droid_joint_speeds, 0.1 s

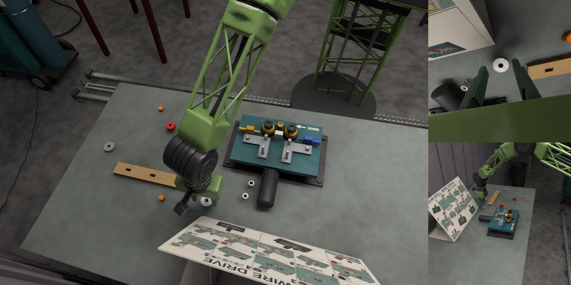R joints 2 69 64 0 47 -23, 1088 -30 884, 0 0 -100, 36 -93 0, 48. Torso joints 816. Base. Camera 1264 229 1648, -38 -39 -84, -60 79 -10

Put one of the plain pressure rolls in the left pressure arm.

[0.00, 0.03, 0.00, 0.00, -0.03, 0.00, 0.54, -0.002, 0.000, 0.000, 0.00]
